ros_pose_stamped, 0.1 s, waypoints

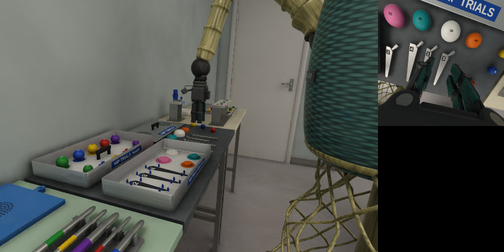R 536 -389 99, 0 1 -100, -15 -99 -1, 40. Base. Camera 403 613 320, 17 -95 -25, -98 -18 4
pose: {position: {x: 0.5356, y: -0.3891, z: 0.0989}, orientation: {x: -0.997, y: 0.075, z: 0.001, w: 0.003}}
gripper: {position: 0.0397}
base: {forward: 0.0000, left: 0.0000, turn_left: 0.000}

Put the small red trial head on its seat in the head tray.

pose: {position: {x: 0.4887, y: -0.4751, z: 0.0946}, orientation: {x: -0.997, y: 0.074, z: 0.005, w: 0.002}}
base: {forward: 0.0001, left: 0.0000, turn_left: 0.001}
